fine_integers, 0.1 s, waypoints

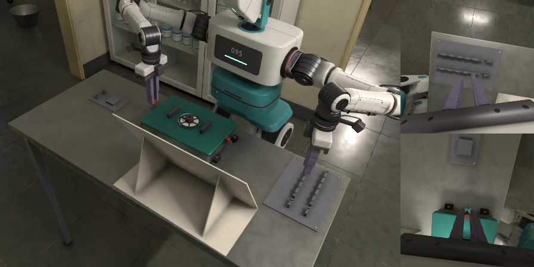R 385 -199 931, 0 0 -100, -99 -10 0, 14. L 339 420 962, 0 0 -100, 91 40 0, 23. Base. Camera 1131 594 1714, -60 -45 -66, -63 77 5
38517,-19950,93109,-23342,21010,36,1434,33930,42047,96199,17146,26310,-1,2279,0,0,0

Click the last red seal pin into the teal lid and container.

38517,-19950,90709,-23351,21000,21,34,33946,42041,96179,17174,26325,-89,2356,1,-7,-5
